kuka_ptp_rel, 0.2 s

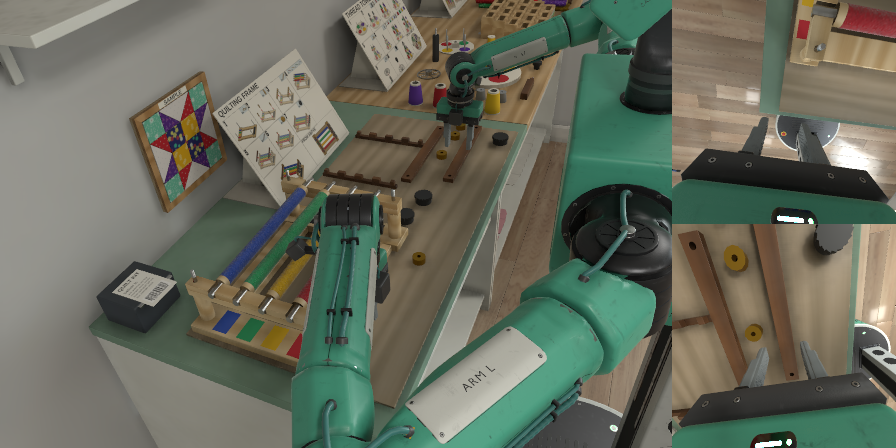R joints 66 92 -83 113 -97 73 -64, 414 -538 891, 1 0 -100, -100 7 -1, 47. L joints 86 61 -82 135 91 -94 68, 402 239 1011, 0 0 -100, -11 -99 0, 46. Torso joints 646. Base. Camera 159 780 1677, 35 -71 -61, -92 -37 -10

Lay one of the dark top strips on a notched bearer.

R: PTP_REL {A1 -0.92, A2 -0.44, A3 -0.67, A4 0.02, A5 -0.84, A6 -1.38, A7 0.66}
